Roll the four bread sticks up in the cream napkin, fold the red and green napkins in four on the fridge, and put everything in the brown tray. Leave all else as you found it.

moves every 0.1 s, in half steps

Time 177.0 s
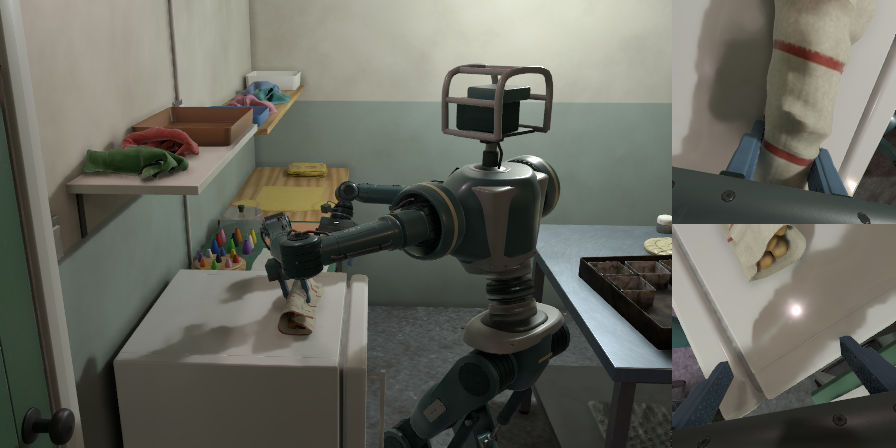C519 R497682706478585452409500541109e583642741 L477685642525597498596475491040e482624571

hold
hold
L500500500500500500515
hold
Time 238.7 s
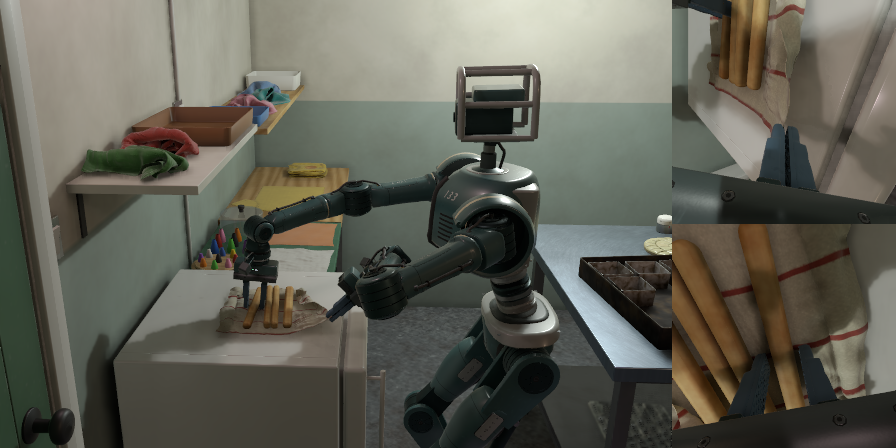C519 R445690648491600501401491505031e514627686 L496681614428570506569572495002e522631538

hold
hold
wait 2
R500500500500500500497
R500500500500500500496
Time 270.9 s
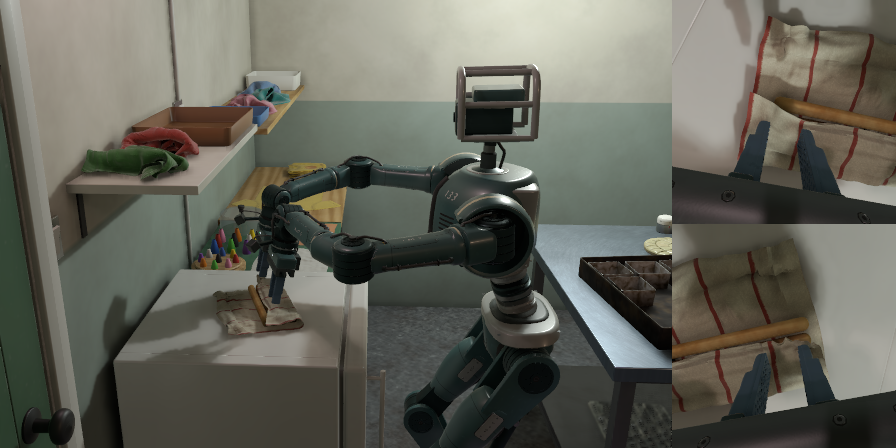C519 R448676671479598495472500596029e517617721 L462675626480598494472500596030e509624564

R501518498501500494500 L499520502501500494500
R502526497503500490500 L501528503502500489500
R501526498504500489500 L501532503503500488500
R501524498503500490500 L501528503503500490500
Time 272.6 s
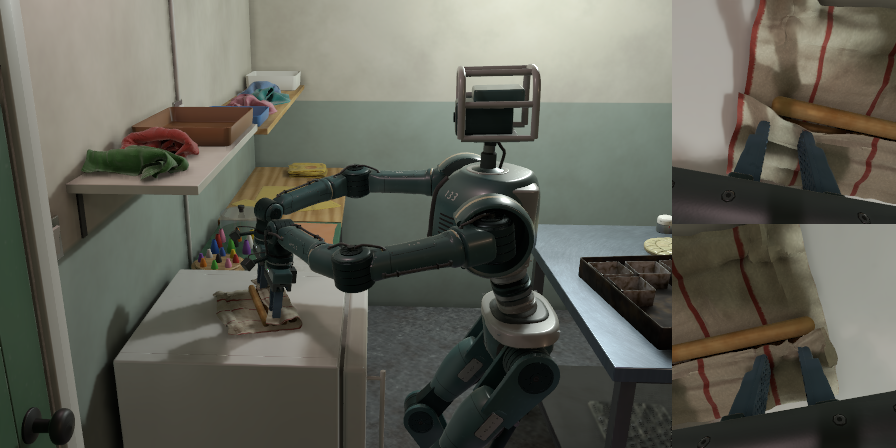C519 R449685670489599498472499596029e515622715 L462685627489599497472500596030e509629566

hold
hold
R500504500 L500504500
R500508500
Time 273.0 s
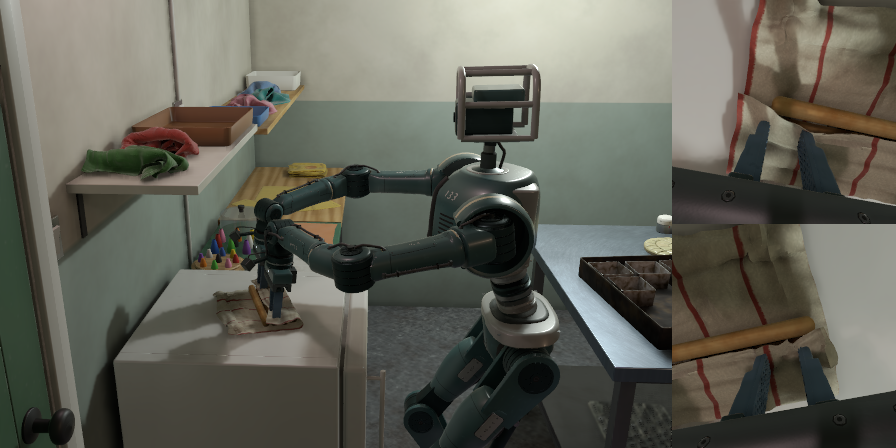C519 R449685670489599498472499596029e515622715 L462685627489599497472500596030e509630566

L500504500
hold
hold
hold
R500506500500500500497 L499504502499500497497
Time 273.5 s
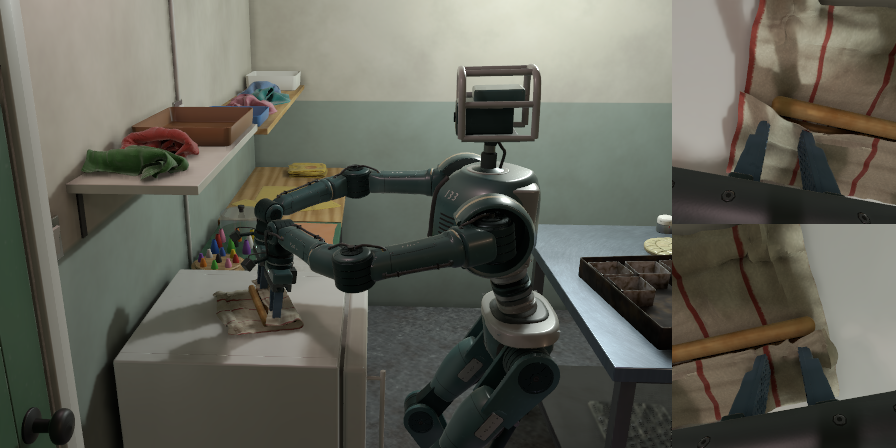C519 R449686670489599498472499596029e515622715 L462685627489599497472500596030e509630566

R501506498500500500493 L499504502499500497492
R502506497 L498504503500500500500
R501506498501500498496 L499504502500500500497
R502506497 L499504502
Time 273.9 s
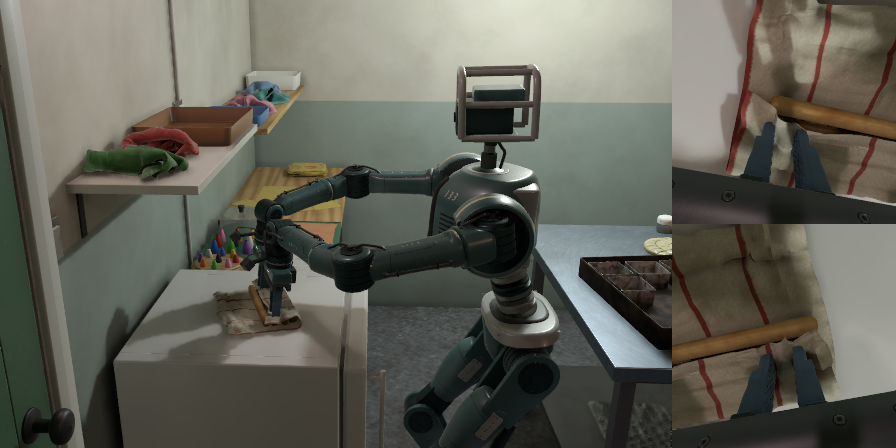C519 R449686670489599498472499596019e515622714 L461685628490599497472500596019e509630567

R501504498500500500496 L498504503500500500496e498492503
R502504497500500500500 Le498492503
R501504498500500500496 L498504503500500500496
hold
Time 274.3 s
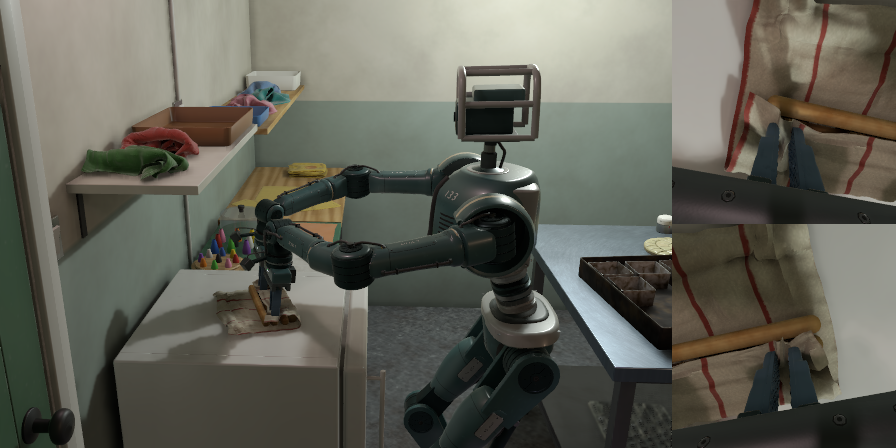C519 R449686669489599497472499596011e515622714 L461685628490599497472500596011e509629567

R499504497501500498497 L498504503500500500497
R500504496
R502504497500500500497 L498504503500500500497
R502504497
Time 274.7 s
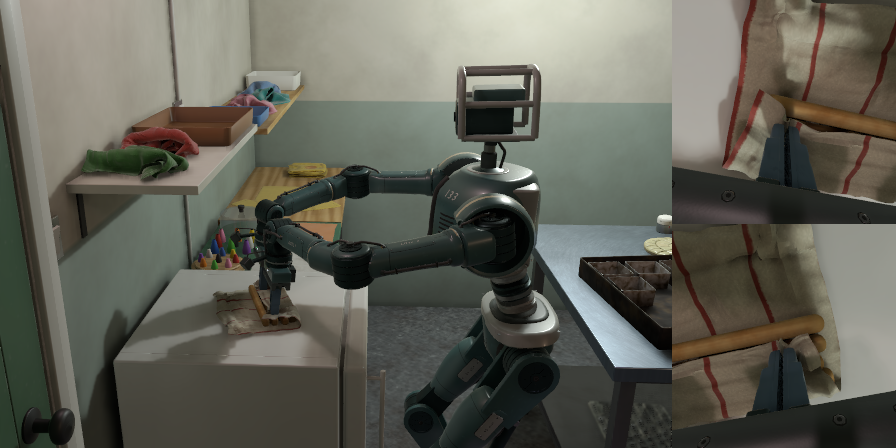C519 R449686668489599498472499596002e515622714 L461685629490599497472500596002e509629568

R501504498500500500497 L498506503498500499497
R499504497
R499504497 L500506504
hold
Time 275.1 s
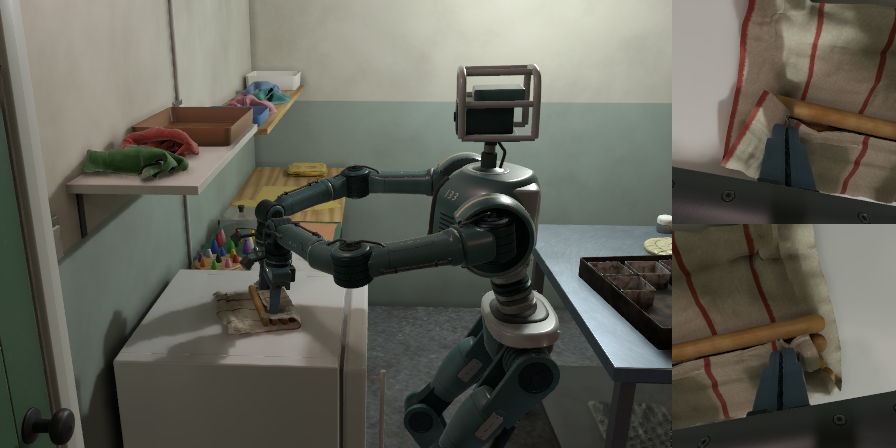C519 R449686668489599498472499596002e515622713 L461685629490599497472501596002e509628569

hold
R501504498498500499500 L499506502
hold
hold
R503494499499500502500 L501496503501500503500
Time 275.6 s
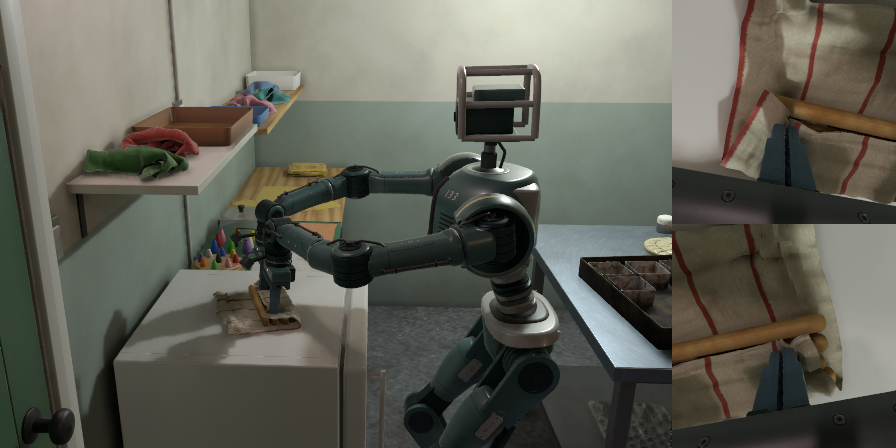C519 R450686668489599498472499596002e515622714 L461685630490599496472501596002e509628569

R504484500498500503500 L505486503500500504500
R507472504498500508500e505476526 L508474502499500506500
R511466504498500508500 L511464504498500508500
R518464506498500508500 L518464506497500510500
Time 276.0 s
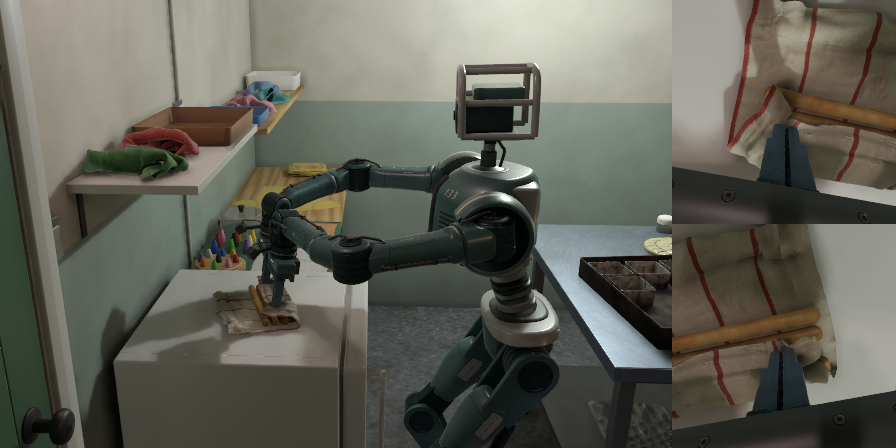C519 R452680668484599496472499596002e516618719 L463679630485599496472500596002e509626568

R522468506498500508500 L522468506498500508500
R524468507499500506500 L522466506499500506500
R522468506498500503500 L522468506498500503500
R518476506499500502500 L518474506
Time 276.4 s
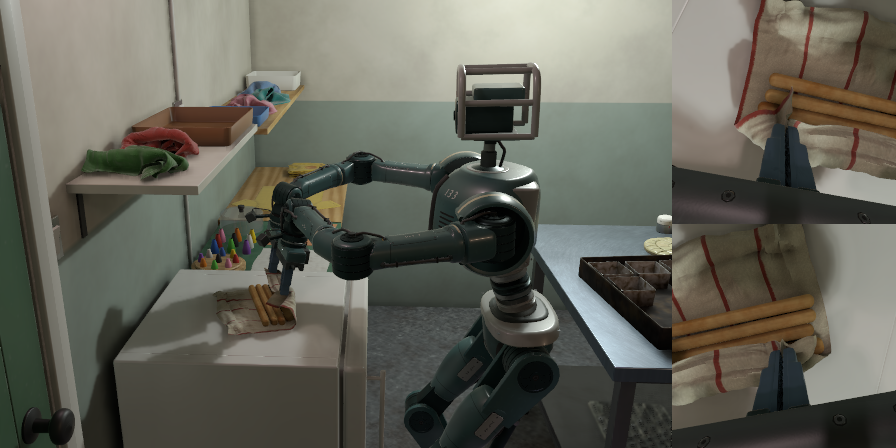C519 R456673670479598495472499596002e518615726 L468672632480598494472500596002e509622566

R511484504 L511482504499500502500
R506490501 L505490503
hold
hold
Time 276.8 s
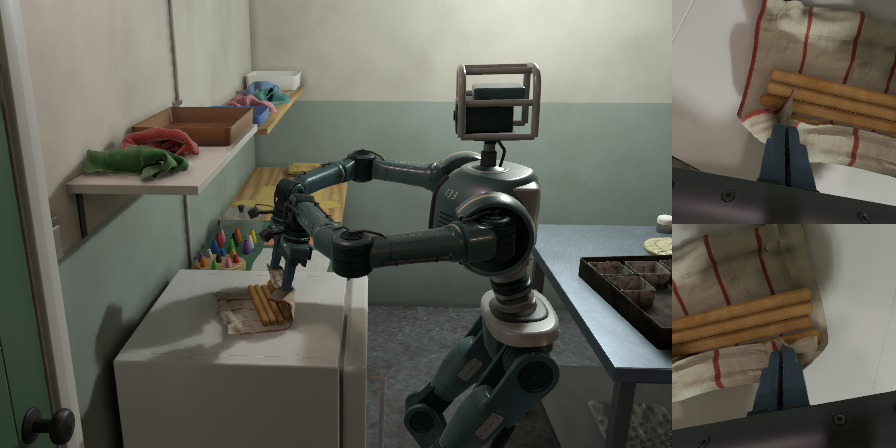C519 R458671670479598495472499596002e519614728 L469670632480598494472500596002e509621566

hold
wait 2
R498494499499500502500 L498494499
R498486499 L498486499499500502500
R498478499500500504500 L498478499500500504500
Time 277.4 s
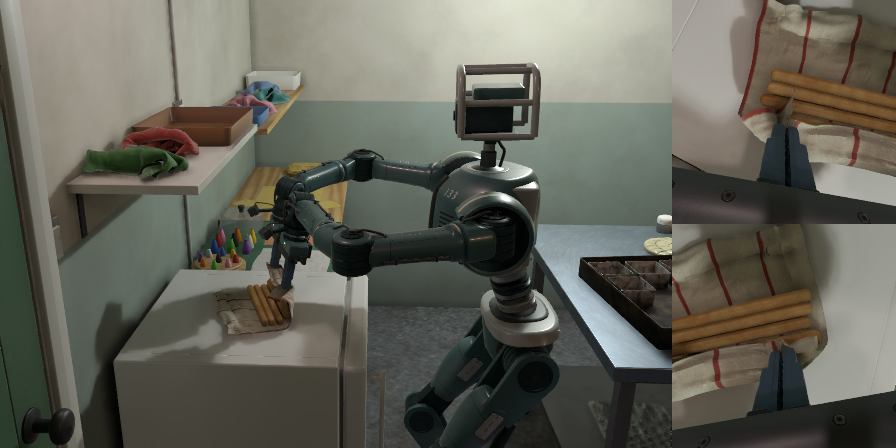C519 R457669670478597494472499596002e519613728 L468668632479598493472500596002e509621566

R496476500499500506500 L496474500499500506500
R488474497 L489474496
R482476494 L482478494
R479486492501500498500 L479488492501500498500
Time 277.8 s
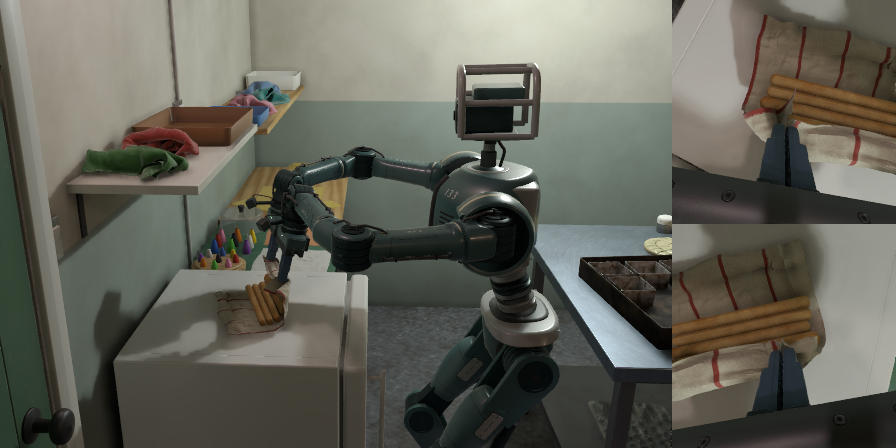C519 R455664669476597494472499596002e519611727 L466663631477597493472500596002e509618566

R479496492 L478496494502500497500
R476504493502500497500 L475502495
R474506494500500496500 L475506495500500496500
R475508492500500496500 L476508493500500496500
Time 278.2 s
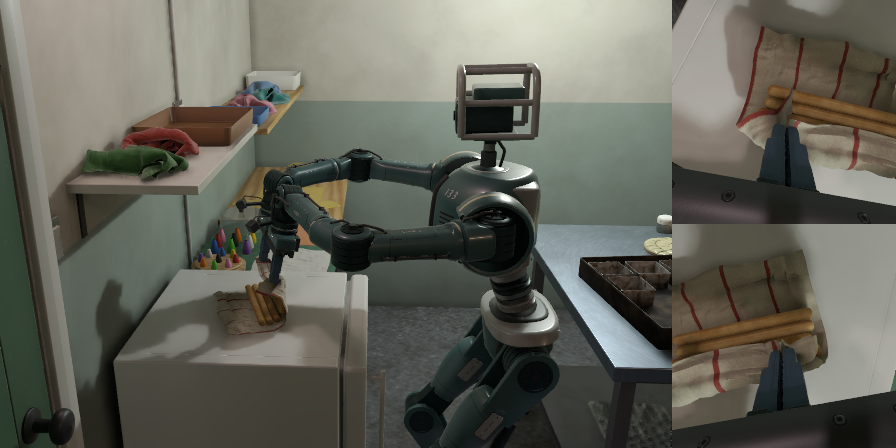C519 R449665668479598494472500596002e517612721 L461664630480598494472500596002e508618567

R476510493502500497500 L476510493502500497500
R479514492502500497500 L479514492502500497500
R481518493502500497500 L481518493
R486516496 L486516496501500498500
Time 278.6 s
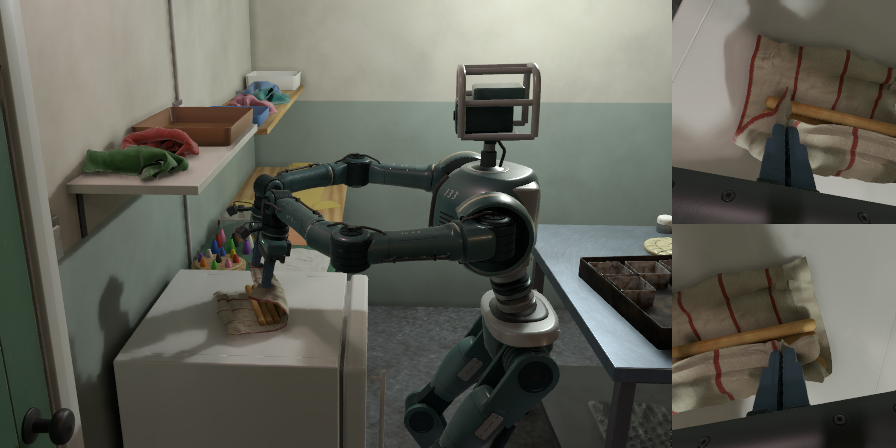C519 R445668666482598496472499596002e515614714 L456667628482598495472500596002e508620569

R491510499501500498500 L490512497
R496504500
hold
hold
R500500500
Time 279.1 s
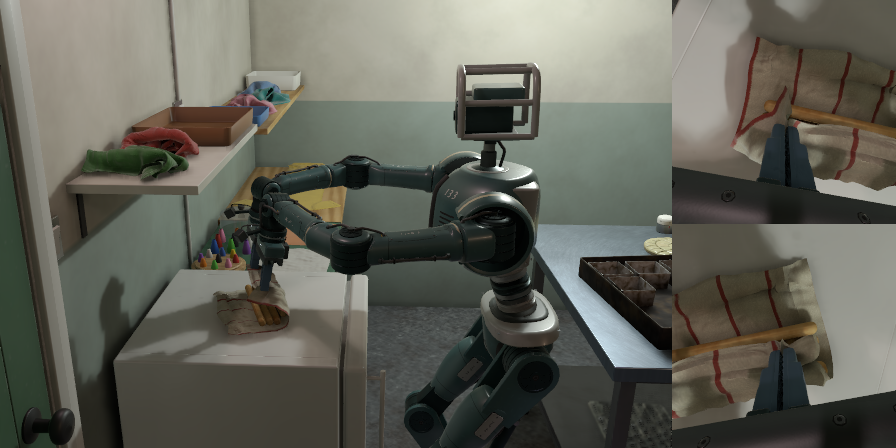C519 R444669666483598496472499596002e514615712 L455668628483598495472500596002e508620569

L497500501499500497500
R494504499 L494504499
R488508497 L489508498500500500500
R484514495 L485514494
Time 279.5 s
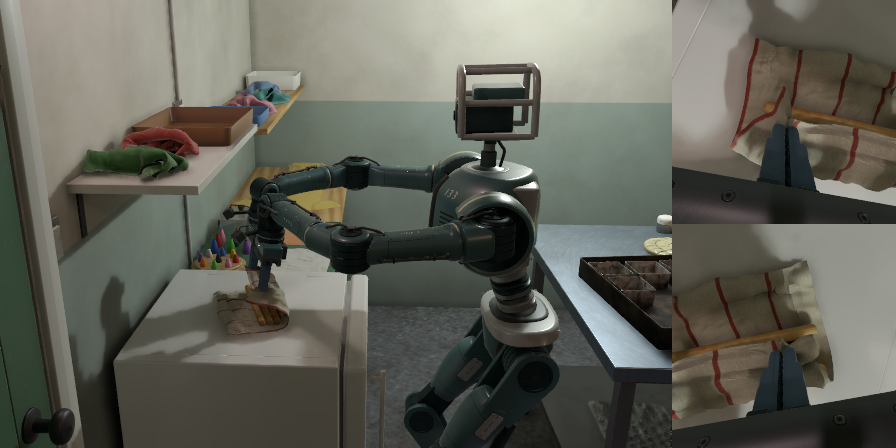C519 R443670666483598496472499596002e514615710 L454669628484599495472500596002e508621570

R483516493 L482516494
R482518494 L482518494
R482520494 L482520494
R484520495 L484522495
